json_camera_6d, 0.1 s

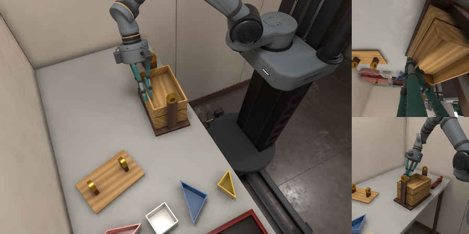R -110 -77 939, 18 88 44, 19 -47 86, 12. Base. Camera 838, 1 -59 -81
{"arm": {"position": [-0.110, -0.077, 0.939], "rotation": [-0.964, 0.073, 0.256, 0.193, -0.473, 0.860], "gripper": 0.012}, "base": [0.000, 0.000, 0.000]}

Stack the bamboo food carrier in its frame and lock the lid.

{"arm": {"position": [-0.109, -0.075, 0.943], "rotation": [-0.963, 0.074, 0.260, 0.195, -0.475, 0.858], "gripper": 0.000}, "base": [0.000, 0.000, 0.000]}
